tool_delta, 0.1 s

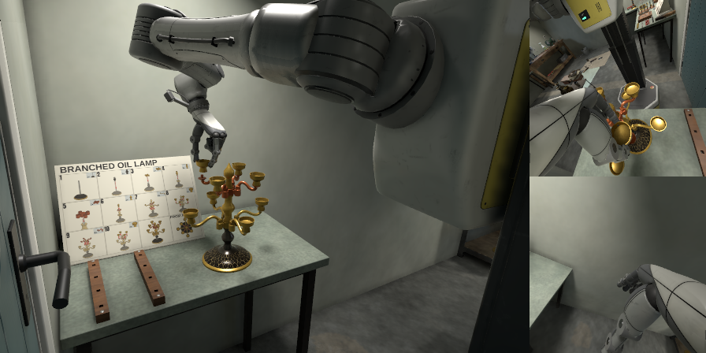R 392 74 1099, -8 100 -1, -31 -1 95, 104, tips 9 -10 133, 25 112 135, 7 113 135, -11 113 131. L -166 236 935, -16 99 -5, -88 -12 45, 25, tips 14 -20 134, 16 -74 135, 7 -49 68, -11 -47 60. Base. Camera 543, 1 28 96, 100 -5 0

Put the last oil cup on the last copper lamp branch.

R500500500t500500500i500500500r500500500 L505499505500500500485t500488498i502512497m500500500r500501500 B500500500
